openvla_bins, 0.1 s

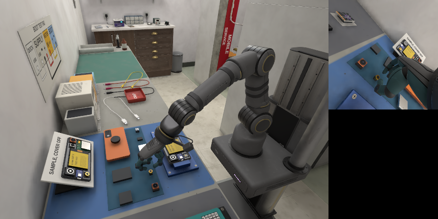R -46 191 590, -1 84 54, -95 17 -27, 9, tips 14 24 91, 14 55 92, 6 36 62. Base. Camera 503, 1 -84 -54

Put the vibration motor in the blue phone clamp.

128 128 128 128 128 128 29 128 128 128 128 128 128 128 128 128 128 128 128
